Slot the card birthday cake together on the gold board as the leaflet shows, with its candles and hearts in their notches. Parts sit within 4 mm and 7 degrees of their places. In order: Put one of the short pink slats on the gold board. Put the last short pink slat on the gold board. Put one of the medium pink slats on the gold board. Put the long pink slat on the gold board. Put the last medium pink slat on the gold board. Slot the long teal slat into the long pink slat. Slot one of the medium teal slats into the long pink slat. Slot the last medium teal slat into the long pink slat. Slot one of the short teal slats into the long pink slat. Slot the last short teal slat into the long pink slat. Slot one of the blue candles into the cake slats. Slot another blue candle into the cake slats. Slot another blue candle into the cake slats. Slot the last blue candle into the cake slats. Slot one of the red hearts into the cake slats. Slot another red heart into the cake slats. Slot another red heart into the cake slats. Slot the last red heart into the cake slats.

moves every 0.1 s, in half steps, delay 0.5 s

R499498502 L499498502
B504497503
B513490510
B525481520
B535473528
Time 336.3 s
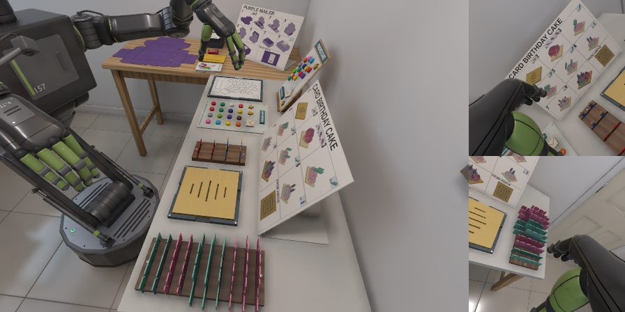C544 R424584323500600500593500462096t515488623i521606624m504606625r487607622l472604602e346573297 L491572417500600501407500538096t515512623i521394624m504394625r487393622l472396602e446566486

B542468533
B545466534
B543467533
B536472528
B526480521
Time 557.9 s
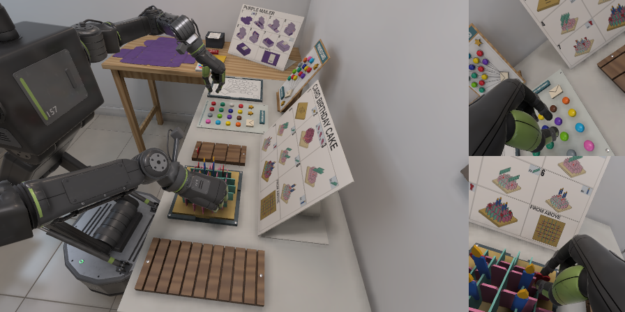C544 R492634343515594529597491478000t516538624i516558626m506544569r490541561l478540555e411568281 L484612452500600499400500508003t515466625i516440625m507456574r490460566l479461559e417575518

hold
Rt500500501
hold
L498496499
R498494499t499500500 L498486499
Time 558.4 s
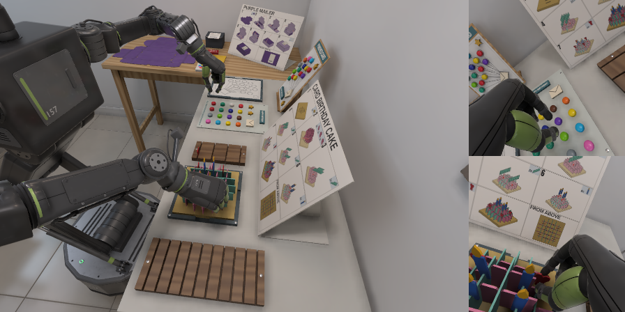C544 R492634343515594529597491478004t515533624i516560626m506543573r490540565l478540559e411567281 L484612452500600499400500508003t515466625i516440625m507456574r490460566l479461559e417575518

R498488499 L498480499
R498474499t500501500 L497494498
R498460499 L497512498
R498442499 L496512499
R497426500
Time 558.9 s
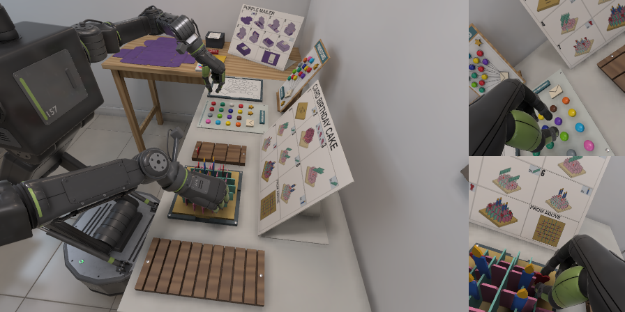C544 R492634343515594529597491478003t515533625i516559625m506544574r490540566l479539560e411567281 L484612452500600499400500508003t515466625i516440625m507456574r490460566l479461559e417575518

R492416514e492448507 L498498499
R485416534
R477450562500500503500
R467488585
R463514594500498503500
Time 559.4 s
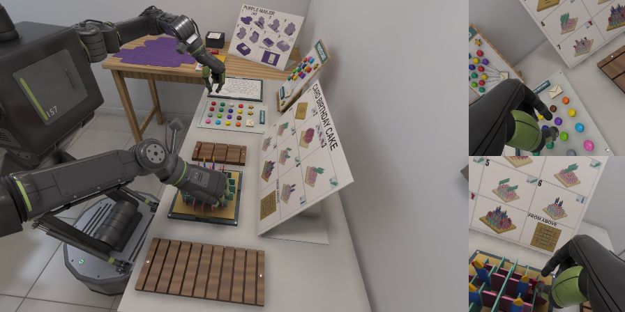C544 R492628343515594529597491478002t515534625i516559625m506544574r490540566l479539560e410563280 L484612452500600499400500508003t515466625i516440625m507456574r490460566l479461559e417575518

R462522596
R462524596
R462524596500500503500e549502568
R461526593500498503500e546502573
R464528590
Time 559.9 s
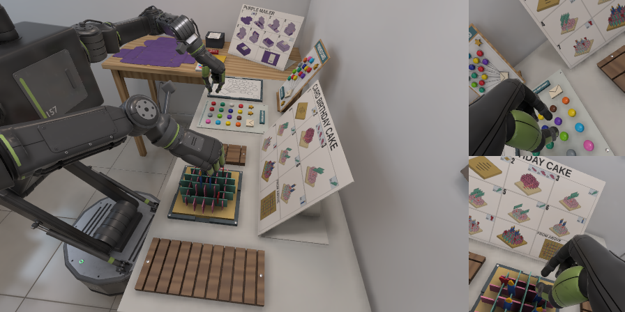C544 R488611355514595529597492478002t515534625i516559625m506544574r490540566l479539560e412553286 L484612452500600499400500508003t515466625i516440625m507456574r490460566l479461559e417575517

R467536575
R473546560500500503500
R483554537
R490558520
R494552508
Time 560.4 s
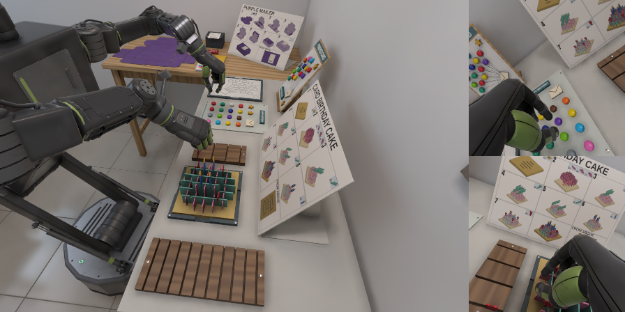C544 R478618382512595529598494479002t515534625i516559625m506544574r490540566l479539560e425554303 L484612452500600499400500508003t515466625i516440625m507456574r490460566l479461559e417575517

R496536502
R497518498
hold
hold
hold
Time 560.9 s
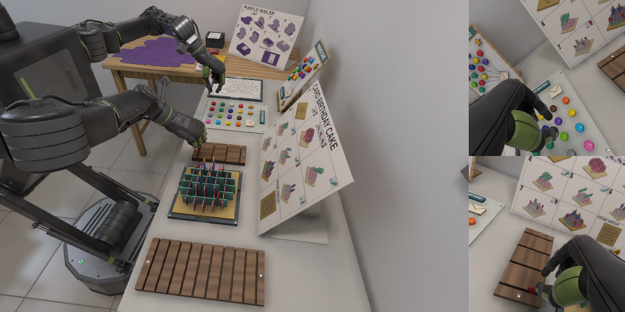C544 R473632396511595528598495479002t515534625i516559625m506544574r490540566l479539560e433562316 L484612452500600499400500508003t515466625i516440625m507456574r490460566l479461559e418575517

R497510498
R497522498
R497524498
R497520498
hold
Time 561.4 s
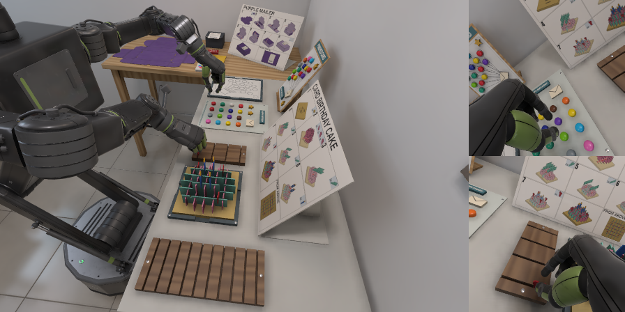C544 R473637396511595529598495479002t515534625i516559625m506544574r490540566l479539560e434566317 L484612452500600499400500508003t515466625i516440625m507456574r490460566l479461559e418575517

R498502499
hold
Rt500506500i500497501
hold
Rt500506500i501495500
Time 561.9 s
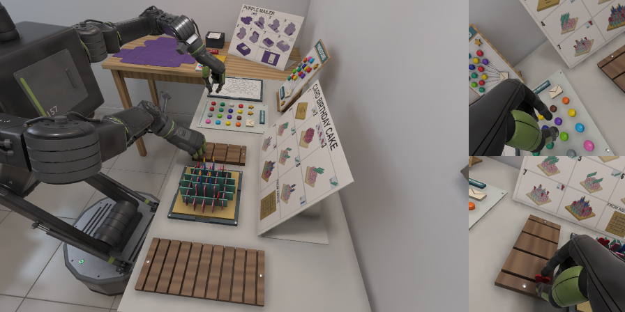C544 R472643396511595529598495479002t515534625i516559625m506544574r490540566l479539560e434570317 L484612452500600499400500508003t515466625i516440625m507456574r490460566l479461559e418575517

Rt500505499i501493499
Rt500505498i501493498m500500499r500500499l500500499
Rm500500497r500500498l500500498
Rt501506498r500500497l500500497
Rm500500497
Rm500500497r500501498l500501498
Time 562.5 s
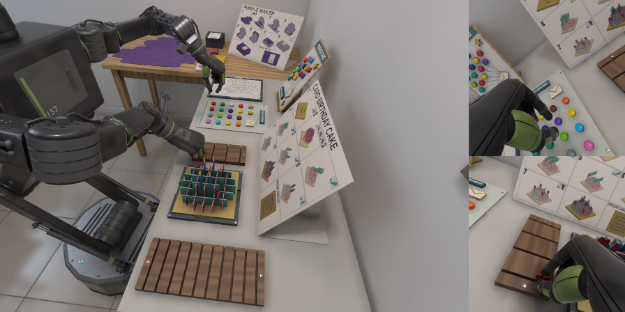C544 R472643396511595529598495479000t515539625i516557626m506544574r490540566l479539560e434570317 L484612452500600499400500508003t515466625i516440625m507456574r490460566l479461559e418575517

R498490499r499501498l500501498
R498476499
R498460496
R499446492
R499436474500498500500
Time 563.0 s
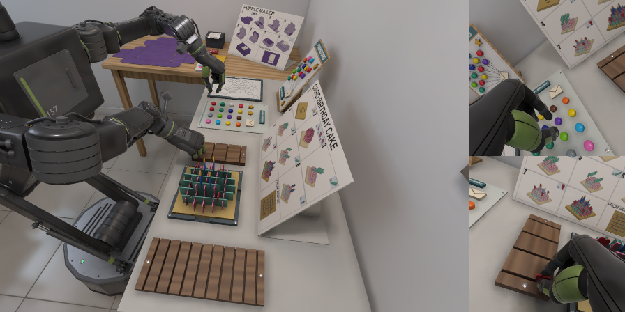C544 R472643396511595529598495479000t515541624i516554626m506544571r491540563l479539557e434570317 L484612452500600499400500508003t515466625i516440625m507456574r490460566l479461559e418575517

R499430450
R500438426e462454433
R501456411501500498500e454464424
R502468402
R502474400
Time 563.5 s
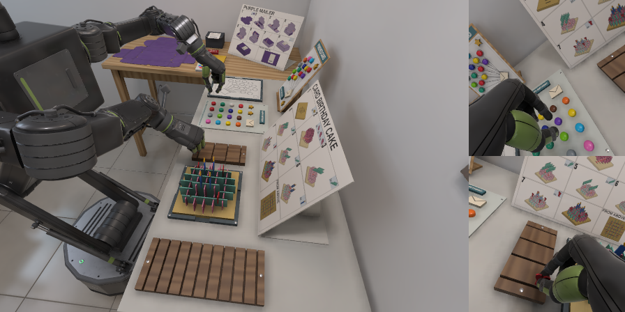C544 R472635395511595529598495479000t515541624i516554626m506544569r490541561l478540555e433565316 L484612452500600499400500508003t515466625i516440625m507456574r490460566l479461559e418575517

R501474397
R502474400498500499500
R500482406
R501498411e439506448
R501522431e459514465
